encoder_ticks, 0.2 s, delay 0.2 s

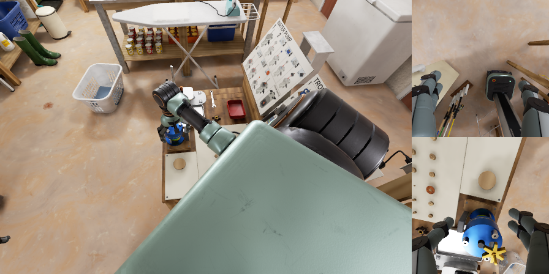R joints 15 14 87 13 -102 -64, 497 -327 983, 0 -1 -100, 46 89 -1, 93, tips 0 -55 146, 12 56 147, -12 56 146. L joints 29 15 84 14 -114 88, 552 337 1086, 0 0 -100, 0 -100 0, 126, tips 0 75 145, 12 -74 147, -12 -74 147. Torso joints 926. Base. Head -50 57. Camera 100 -53 1674, 35 -42 -84, -76 -64 0
2220,2206,3033,2200,889,1323,93,0,-55,146,12,56,147,-12,56,146,2384,2220,3006,2212,753,3054,126,0,75,145,12,-74,147,-12,-74,147,926,0,0,2048,1480,2695

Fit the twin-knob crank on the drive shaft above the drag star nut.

2023,2387,3148,2384,980,1667,96,0,-57,145,12,56,147,-12,56,146,2385,2219,3003,2211,754,3054,126,0,75,145,12,-74,147,-12,-74,147,926,0,0,2048,1480,2695
